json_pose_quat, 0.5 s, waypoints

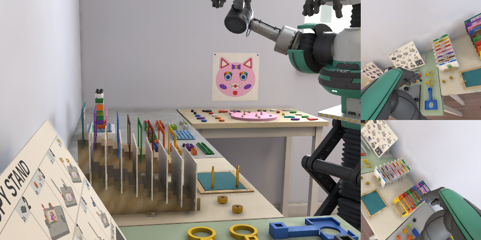R 463 -172 521, 1 0 -100, 100 0 1, 96, tips 15 -12 123, 21 106 124, 4 106 125, -13 107 122, -28 104 102. L 477 194 477, 1 -1 -100, -100 0 -1, 96, tips 15 12 123, 21 -106 124, 4 -106 125, -13 -107 122, -28 -104 102. Base. Camera 1358 923 391, -53 -83 -17, -85 53 1
{"right": {"position": [0.463, -0.172, 0.521], "rotation": [0.001, 0.707, 0.708, 0.003], "gripper": 0.096, "thumb": [0.015, -0.012, 0.123], "index": [0.021, 0.106, 0.124], "middle": [0.004, 0.106, 0.125], "ring": [-0.013, 0.107, 0.122], "little": [-0.028, 0.104, 0.102]}, "left": {"position": [0.477, 0.194, 0.477], "rotation": [0.001, -0.707, 0.707, -0.005], "gripper": 0.096, "thumb": [0.015, 0.012, 0.123], "index": [0.021, -0.106, 0.124], "middle": [0.004, -0.106, 0.125], "ring": [-0.013, -0.107, 0.122], "little": [-0.028, -0.104, 0.102]}, "base": [0.000, 0.000, 0.000]}

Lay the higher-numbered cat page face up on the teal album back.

{"right": {"position": [0.466, -0.172, 0.529], "rotation": [0.000, 0.707, 0.707, 0.000]}, "left": {"position": [0.480, 0.195, 0.485], "rotation": [-0.001, -0.707, 0.707, 0.000]}}
